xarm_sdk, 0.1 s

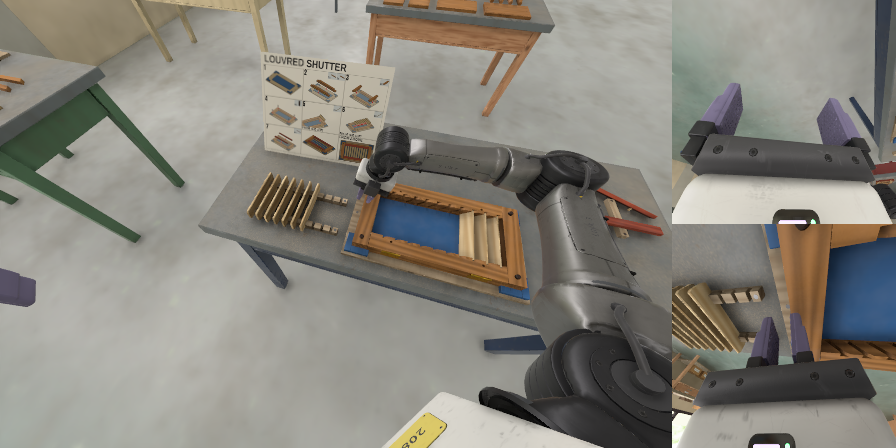R 500 -321 79, 17 14 -98, -74 -63 -22, 18. L 501 323 290, 0 0 -100, 0 -100 0, 94. Base. Head -33 60. Camera 216 -36 588, 42 -27 -87, -55 -84 0
right.set_servo_cartesian([500.0, -321.4, 79.2, -167.2, 0.0, -49.5])
right.set_gripper_position(162)
left.set_servo_cartesian([500.7, 323.2, 289.9, -180.0, 0.1, 0.1])
left.set_gripper_position(850)
base.move(0.0, 0.0, 0.0)
head.move(-33.0, 59.9)

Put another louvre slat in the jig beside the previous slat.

right.set_servo_cartesian([541.0, -281.0, 82.4, -173.4, -0.3, -49.4])
left.set_servo_cartesian([500.7, 323.3, 289.9, -180.0, 0.1, 0.1])
base.move(0.0, 0.2, 0.0)
